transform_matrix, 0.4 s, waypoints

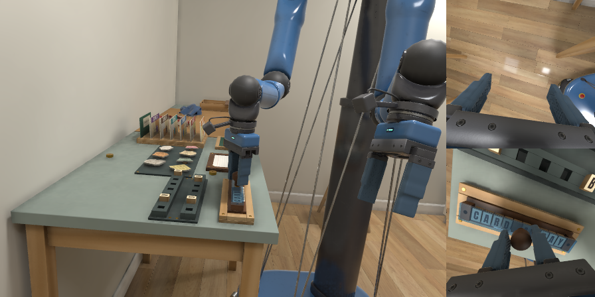R 447 75 68, 0 0 -100, -3 -100 0, 37. L 429 460 161, 31 9 -95, -45 -87 -23, 94. Base. Camera 896 736 348, -50 -83 -25, -86 50 7
right matrix: 1.000 -0.030 -0.004 0.447 -0.030 -1.000 -0.002 0.075 -0.004 0.002 -1.000 0.068; gripper: 0.037
left matrix: 0.838 -0.446 0.314 0.429 -0.493 -0.866 0.087 0.460 0.232 -0.228 -0.946 0.161; gripper: 0.094
base: 0.000 0.000 0.000

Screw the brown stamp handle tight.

right matrix: 0.998 -0.065 -0.004 0.447 -0.065 -0.998 -0.002 0.075 -0.004 0.002 -1.000 0.068; gripper: 0.025
left matrix: 0.838 -0.446 0.314 0.430 -0.493 -0.866 0.087 0.460 0.233 -0.228 -0.946 0.161
